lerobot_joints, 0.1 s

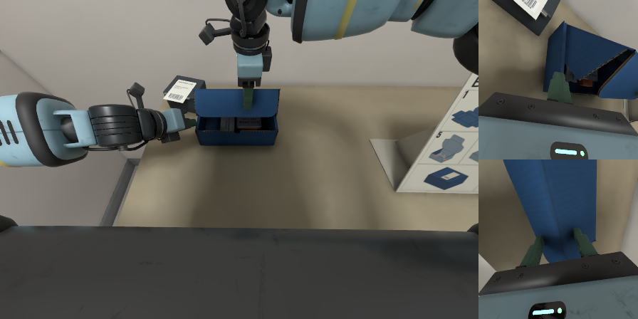R joints 141 10 -104 79 -74 82 -24, 561 -16 170, 9 -1 -100, 100 1 9, 59. L joints 119 55 -102 128 -143 48 98, 539 149 87, 65 -39 -65, -9 -89 44, 0. Torso joints 343. Base. Head 1 60. Camera 201 1 447, 51 1 -86, 1 -100 0
{"right_j1.pos": 140.9, "right_j2.pos": 10.3, "right_j3.pos": -103.7, "right_j4.pos": 79.5, "right_j5.pos": -74.4, "right_j6.pos": 82.2, "right_j7.pos": -24.3, "right_grip.pos": 53, "left_j1.pos": 119.1, "left_j2.pos": 55.5, "left_j3.pos": -101.6, "left_j4.pos": 127.6, "left_j5.pos": -142.8, "left_j6.pos": 48.4, "left_j7.pos": 98.1, "left_grip.pos": 0, "t1.pos": 342.7, "forward.pos": 0.0, "left.pos": 0.0, "turn_left.pos": 0.0, "pan.pos": 0.7, "tilt.pos": 59.6}

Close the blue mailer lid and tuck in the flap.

{"right_j1.pos": 140.9, "right_j2.pos": 11.4, "right_j3.pos": -105.2, "right_j4.pos": 83.7, "right_j5.pos": -78.7, "right_j6.pos": 78.3, "right_j7.pos": -20.9, "right_grip.pos": 53, "left_j1.pos": 118.8, "left_j2.pos": 55.4, "left_j3.pos": -102.0, "left_j4.pos": 127.5, "left_j5.pos": -143.0, "left_j6.pos": 48.2, "left_j7.pos": 98.4, "left_grip.pos": 3, "t1.pos": 342.1, "forward.pos": 0.0, "left.pos": -0.2, "turn_left.pos": 0.0, "pan.pos": 0.7, "tilt.pos": 59.6}
